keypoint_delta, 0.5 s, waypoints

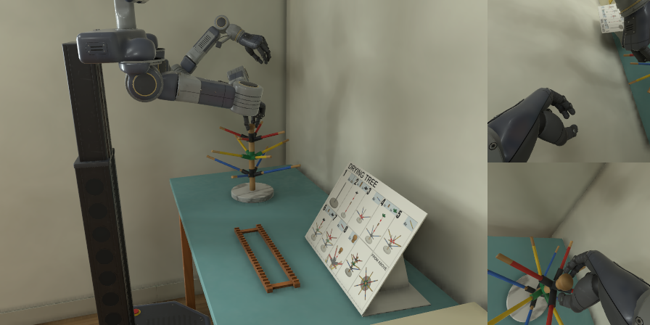R 19 415 1699, 0 100 -2, 51 1 86, 38, tips 14 20 125, 24 73 125, 6 73 125, -10 41 60, -22 40 54. L 81 184 1935, 52 82 25, -66 20 72, 18, tips 15 -30 124, 24 -64 126, 6 -64 125, -10 -40 66, -21 -39 60. Base. Camera 718, -1 32 95, 100 3 0

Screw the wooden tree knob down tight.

R501499500545500502453499503t501501500i500499500m500499500r500499505l501499505 L500500500497501504503499497t500500500i500499500m500500500r500500500l500500500 B500500500
